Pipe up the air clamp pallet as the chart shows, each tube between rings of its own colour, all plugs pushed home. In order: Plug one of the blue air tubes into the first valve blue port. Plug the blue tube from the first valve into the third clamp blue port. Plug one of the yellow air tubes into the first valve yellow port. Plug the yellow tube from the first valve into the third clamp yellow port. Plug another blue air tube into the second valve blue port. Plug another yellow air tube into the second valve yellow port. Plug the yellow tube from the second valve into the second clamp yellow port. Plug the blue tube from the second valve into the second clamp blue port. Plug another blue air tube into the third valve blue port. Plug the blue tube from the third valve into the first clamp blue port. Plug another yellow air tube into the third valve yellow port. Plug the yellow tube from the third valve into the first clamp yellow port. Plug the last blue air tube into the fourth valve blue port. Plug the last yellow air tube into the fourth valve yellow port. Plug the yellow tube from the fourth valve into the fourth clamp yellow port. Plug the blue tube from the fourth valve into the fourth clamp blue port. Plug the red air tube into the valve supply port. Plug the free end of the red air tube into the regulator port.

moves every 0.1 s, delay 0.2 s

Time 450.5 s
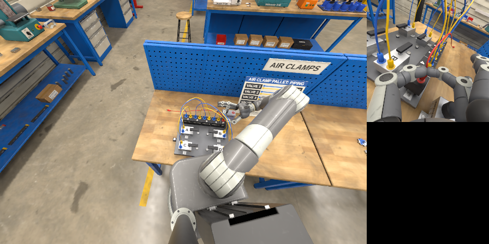C559 R570694381407533483473473592000t500487660i530601673m500505659r470601674e600599336

R500505501500500501500t500525481i500498501m500466472r500498501
R500504501499500503500t500525480m500465471
R500502500497499506500i500498501
R500500500496499507500t500526479m500465470r500499500
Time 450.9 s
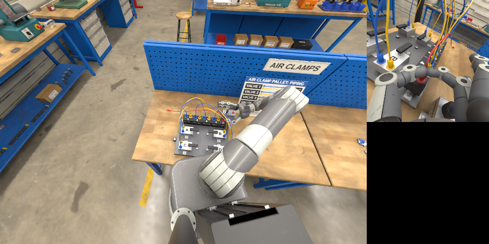C559 R571694381406531483474473593000t500487660i530599674m500505659r470599675e600600336

R500499500495499507500i500498501m500464469r500499500
R500498499495500507500r500498501
R499497499496500507500t500527478i500498501m500463468
R499496500496500507500t500525481i500497501m500466472r500497502
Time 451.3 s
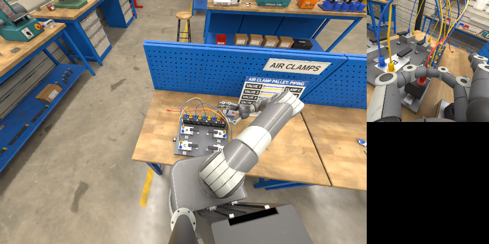C559 R571693380404520480475477594000t500487660i530597675m500504659r470597675e602608335

R500496500496500507500t500523482i500496501m500468475r500497501
R500497499496499506500t500525480i500498501m500465471
R500498499497499505500t500523482i500498501m500468474r500497501
Rt500520485i500494503m500472479r500494502
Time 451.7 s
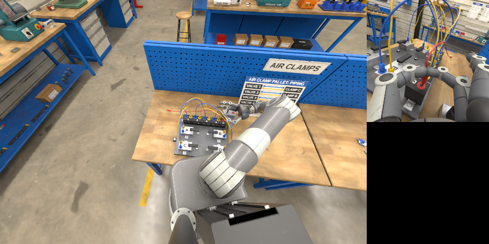C559 R570691380403509478477481595000t500487660i530594676m500504660r470594677e603615335

Rt500517488m500477484r500494503
R500501500499500500500t500515489i500497501m500480487r500498501
R500501500i500502499r500502499
Ri500504498r500504498
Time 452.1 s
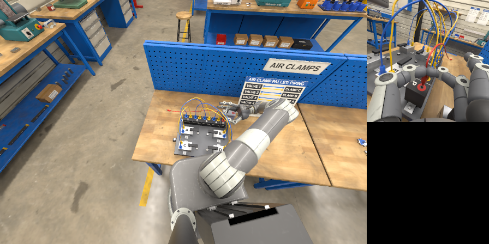C559 R571690380403506478477482596000t500487660i530589679m500504660r470589679e603616334

Ri500504498r500504498
hold
Ri500502499r500502499
hold
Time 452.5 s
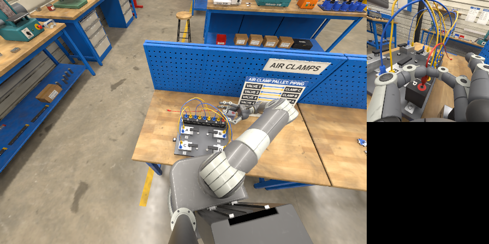C559 R571691380403506478477482596000t500487660i530593677m500504660r470593676e603617334

hold
Rr500501500
hold
Ri500501500
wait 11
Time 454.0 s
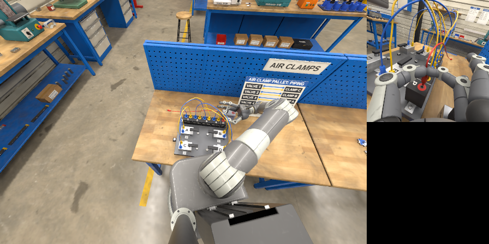C559 R571691380403506478477482596000t500487660i530595676m500504661r470595676e603617334

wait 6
R500498499501500497500
R500497499501500493500
R501498500501500492500t500517488m500478484
R501500500501500493500t500515489m500479486
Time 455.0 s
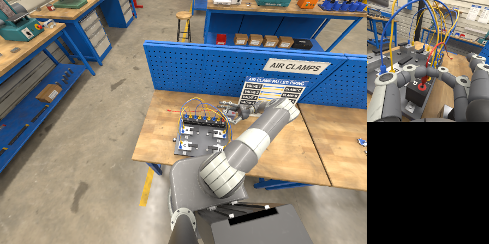C559 R571690380403511478476482596000t500487660i530595676m500504661r470595676e602612335

R499502500500500496500
R497504499500500498500
R496505499
R497505500
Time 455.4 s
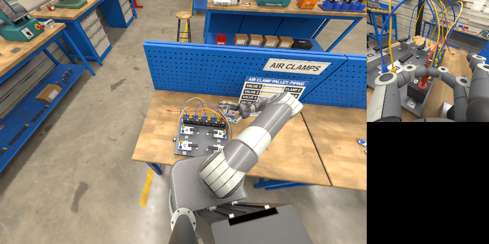C559 R570691379404518478475484595000t500487660i530595676m500504661r470595676e601608336

R498505500
R500505500
R501505499t500518487m500476482
R501506499t500520485m500472478
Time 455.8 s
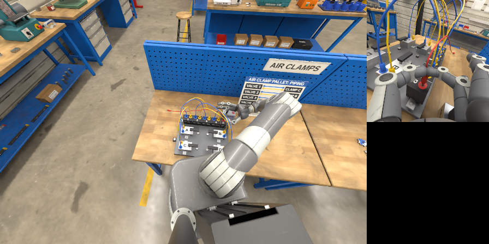C559 R569693380404518478475484595000t500487660i530595676m500505661r470595676e601609337

Rt500522483m500469475
Rt500524481m500466471
Rt500526479m500464467
Rt500527478m500462465
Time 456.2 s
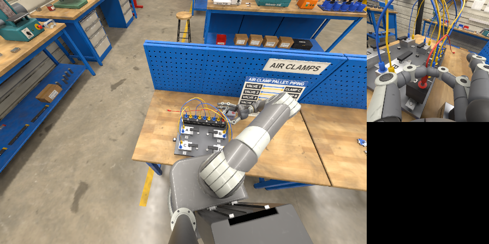C559 R569693380404518478475483595000t500487660i530595676m500505661r470595676e601609337

hold
hold
R502504499500500499500t500527477
R502504499500501497500e496493503
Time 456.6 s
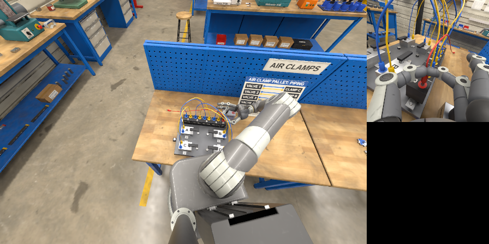C559 R569693380404518478475483595000t500487660i530595676m500505660r470595676e601609337

R502504499499501495500
R501503499499500495500t500525480m500465469
R501503499499500495500t500523481i500502499m500467472r500502499
R501503499500501494500t500522484i500503498m500470476r500503498
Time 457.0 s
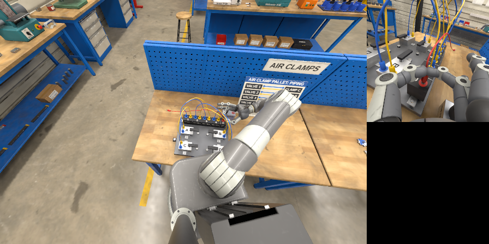C559 R570694380405524479476486596000t500487660i530595676m500505660r470595676e599605338

R501503499500501494500t500521484i500505498m500471477r500505498
R501503499499500495500i500505498r500505498
R501504499499500495500i500504498m500470476
R501504499500501494500t500522483m500469475
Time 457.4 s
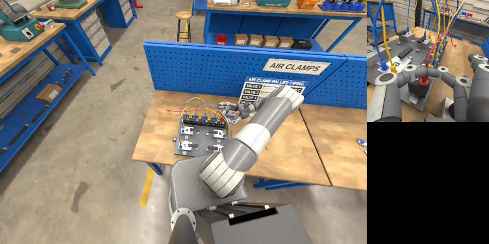C559 R570694380407531480476488596000t500487660i530600674m500505661r470599674e598600339

R501504499500501494500
R501504499500500495500m500468474
Rt500523482i500499500m500468473
R501504499499500498500m500467473r500499500
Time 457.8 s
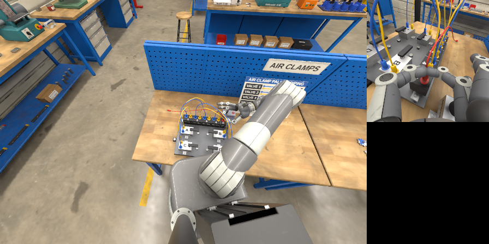C559 R570694380409538482476490597000t500487660i530601673m500505661r470601674e595594339

Rt500524481i500499501m500467472
Ri500499501m500466471
Rr500499501
Rt500525480i500498501m500465470
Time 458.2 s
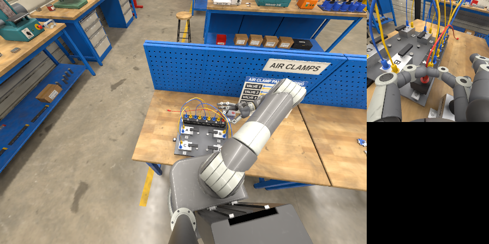C559 R571694380410539482476491597000t500487660i530600674m500505660r470599674e595594339

Rm500465469r500498501
Rt500526479i500498501
Rm500464468r500498501
Ri500498501m500464467
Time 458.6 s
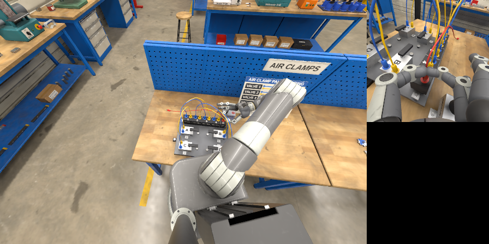C559 R571694380410539481476491597000t500487660i530599675m500505660r470598675e595594339

Rt500527478i500498501m500463466r500499501
R501505498i500498501r500498501
R501507497i500498501m500462465
R501509498
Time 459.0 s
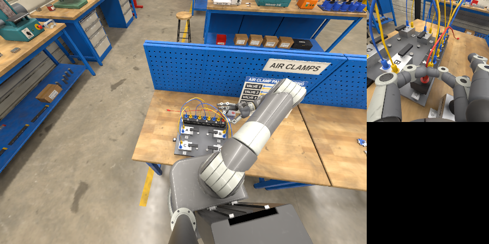C559 R571694380410539481476491597000t500487660i530597676m500505660r470597676e595594339

R501510499r500499500
R501511499i500499500
hold
R500508499
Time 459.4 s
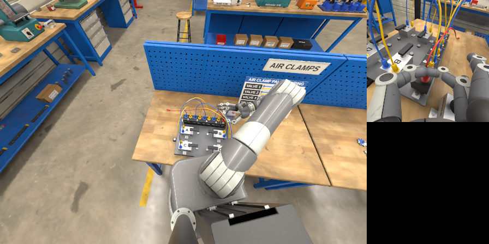C559 R571696380410539482476491597000t500487660i530595676m500505660r470595676e595595340

hold
hold
hold
hold
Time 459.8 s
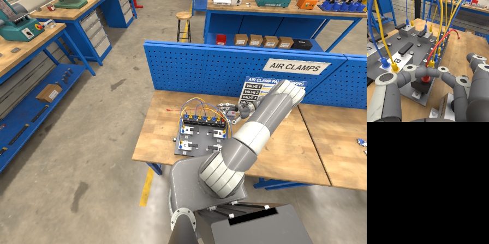C559 R571696380410539482476491597000t500487660i530595676m500505660r470595676e595595340

hold
hold
hold
hold
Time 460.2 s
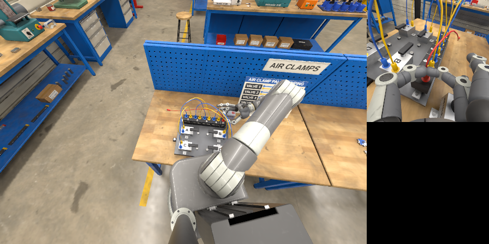C559 R571696380410539482476491597000t500487660i530595676m500505660r470595676e595595340

hold
hold
hold
hold
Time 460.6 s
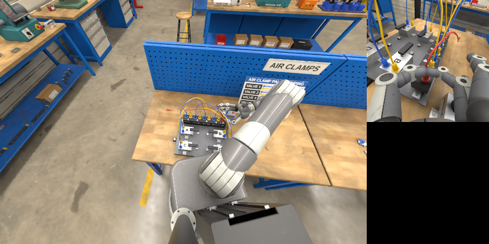C559 R571696380410539482476491597000t500487660i530595676m500505660r470595676e595595340

hold
hold
hold
hold
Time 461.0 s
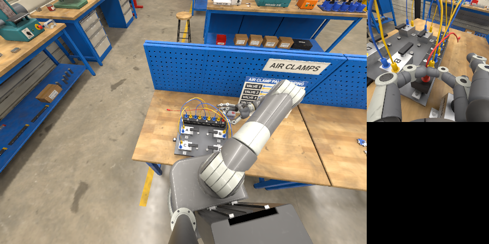C559 R571696380410539482476491597000t500487660i530595676m500505660r470595676e595595340

R500510499
R500512499
R501512500
R501512500500499500500
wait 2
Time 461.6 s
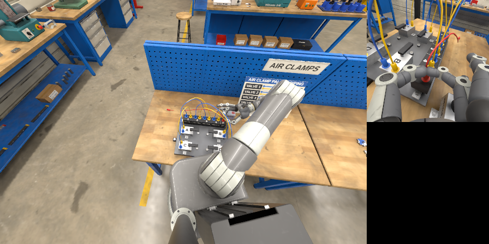C559 R571696380410539482477491597000t500487660i530595676m500505660r470595676e596596340

R501508499t500524480i500503499m500466470r500503499
R500504500t500510489i500514493m500485486r500514493
R500502500t500494497i500522488m500509497r500517491
R500500499t500488498i500521487m500519500r500520487
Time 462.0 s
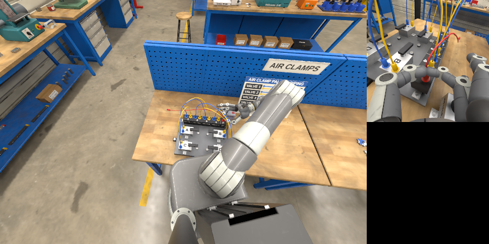C559 R571696380410539481476491597000t500487660i530596675m500505660r470597676e595595340

R501500499t500486500i500514490m500521502r500516489
R502500501t500489501m500521504r500513489
R507498503t500495500i500505495m500509501
R513495504501499500500t500499500i500505496m500500501
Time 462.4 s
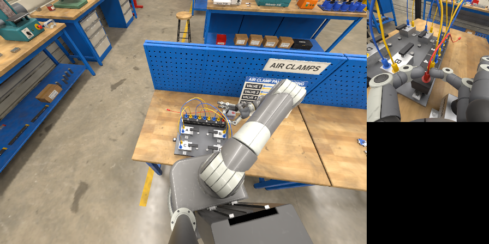C559 R571696379410539481476491597022t500476658i530619662m500521659r470619662e595594339

R516490513505495497500
R513485523510491494500m500497500
R501481533515486491500i500504496
R490481536519482489500
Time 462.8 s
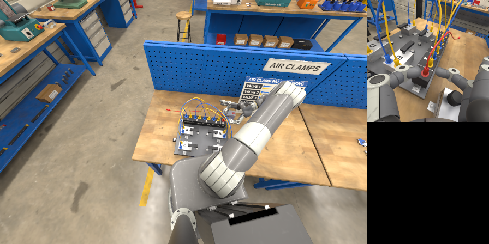C559 R576692384412543479471487595028t500474657i530622660m500525661r470624657e594595340

R479484537521480489500
R471489536520479490500i500504496
R463495534520478491500i500503497
R457500531520478492500
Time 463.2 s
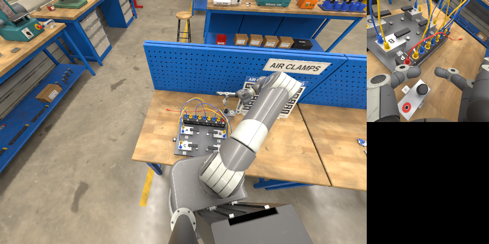C559 R571685399427563472443468576027t500474658i530621660m500524660r470624657e584586346

R452503528520478494500
R450505526519477495500
R450507524518476495500i500503497
R449509522517475496500
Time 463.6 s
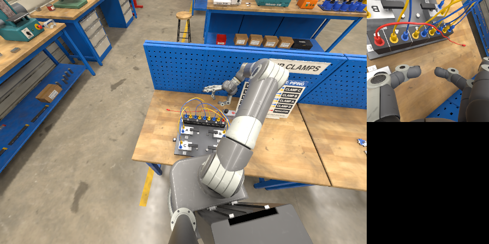C559 R552686413445578471419457540027t500474658i530621661m500524660r470624657e570580351

R447509521517475496500
R447510520516475496500i500503497
R446511517515474497500
R445513513515473497500i500503497
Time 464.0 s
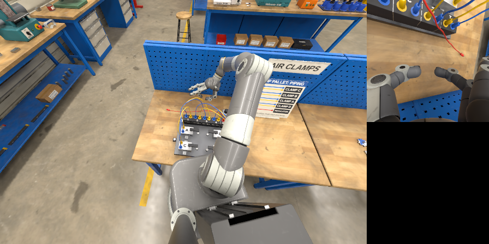C559 R529690422461588474409458494027t500474658i530619662m500524660r470624657e556579356

R444515507514473497500i500506494
R443516501514473498500
R443519495515474498500
R444520489515474498500
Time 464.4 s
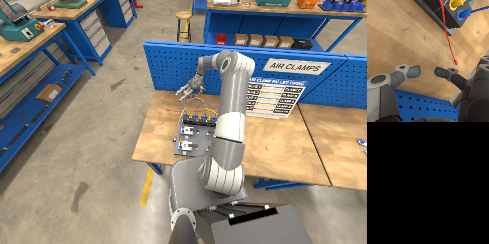C559 R504696427475595480420468449027t500474658i530618663m500524660r470624657e542579360

R447521484515474499500i500506495
R450521482514474501500e476494498
R458519482511477502500i500504497
R466516484509480503500i500502498
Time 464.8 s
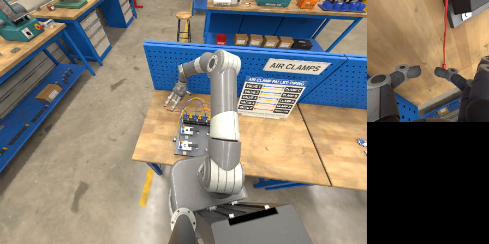C559 R480706422483598493448485416027t500474658i530621660m500524660r470624657e530577360

R477512488506485503500i500501499
R486508493504491502500
R493504497502496501500
hold
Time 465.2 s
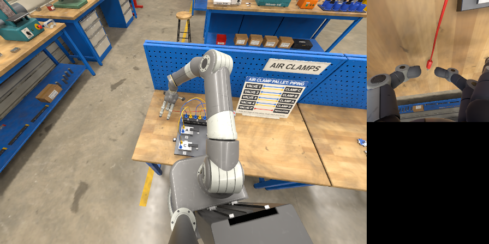C559 R467712416480598500473494404027t500474658i530624658m500524660r470624657e526578360

hold
hold
hold
R501503499500503500500
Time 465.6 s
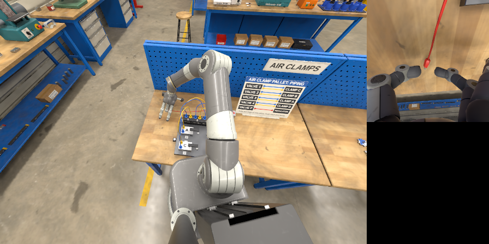C559 R465713416480598500475495403027t500474658i530624657m500524660r470624657e526578360

R502507499500506500500
R504510498500509500500
R505511496500511500500
R504513496500509501500
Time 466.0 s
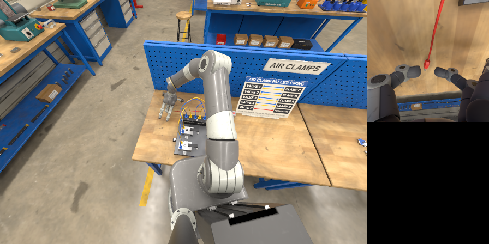C559 R466715415480598501469495405027t500474658i530624657m500524660r470624657e525578360

R504514497500506500500
R503513498500503500500
R500509499
R500505500
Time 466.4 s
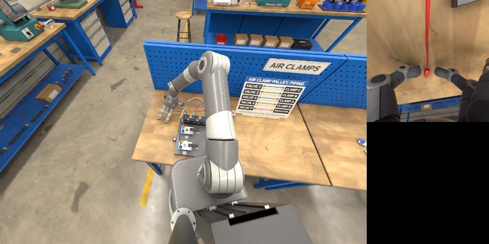C559 R468721414480598504458495409027t500474658i530624657m500524660r470624657e524580361

hold
Rt500500501
Rt500503501m500496500
Rt500504501m500495500
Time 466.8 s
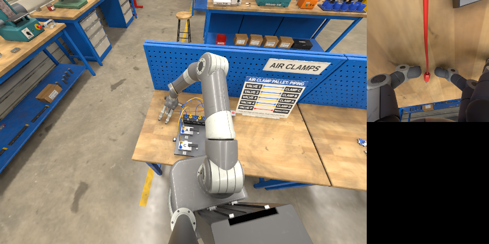C559 R468722414480598504458495409026t500475657i530624657m500524660r470624657e524581361

Rm500495500
Rt500503501m500495500
Rt500503501m500495500
Rm500495500
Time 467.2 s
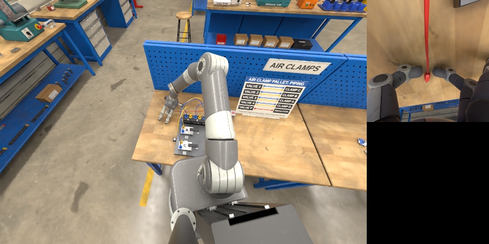C559 R468722414480598504458495409017t500478657i530624657m500519660r470624657e524581361

Rt500503500m500495500
Rt500504500m500495500
Rt500504500m500495500
Rt500504500m500495500
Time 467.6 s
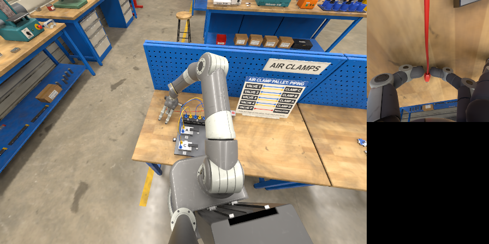C559 R468722414480598504458495409008t500481658i530624657m500513660r470624657e524581361

Rt500504501m500495500
Rt500504501m500495500
Rt500504500m500494499
R500502499t500504497i500499500m500492495r500500501
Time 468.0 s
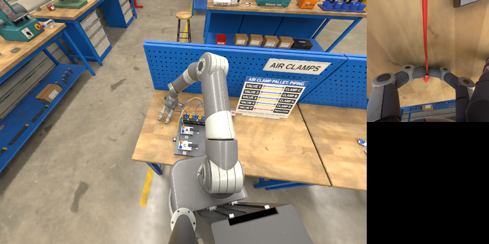C559 R468722414480598504458495409001t500485658i530624657m500509661r470624657e524581361

Rt500514491i500496503m500477484r500498502
Rt500522484i500493506m500466470r500493506
Rt500525482i500492506m500463467r500493506
Rt500522485i500492506m500467472r500492506
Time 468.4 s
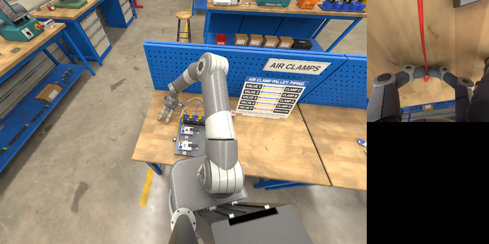C559 R468723414480598504458495409000t500487656i530621660m500505658r470622659e524581361

Rt500518489i500492506m500471478r500492506
Rt500516490i500492506m500473480r500492506
Rt500515491m500476483r500492505
Rt500513493i500492506m500478486r500492505
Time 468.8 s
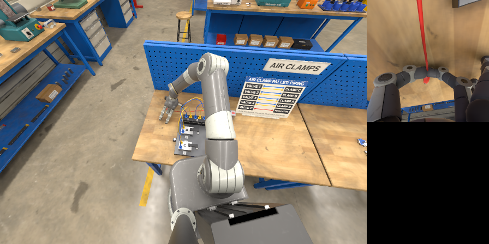C559 R468723414479598503458494409000t500488656i530617663m500505658r470613666e524581361

Rt500511494m500481488r500494504
R500502501t500509495i500492505m500484490r500498501
Rt500508496i500494504m500487492r500502499
Rt500505498i500495504m500490495r500505497
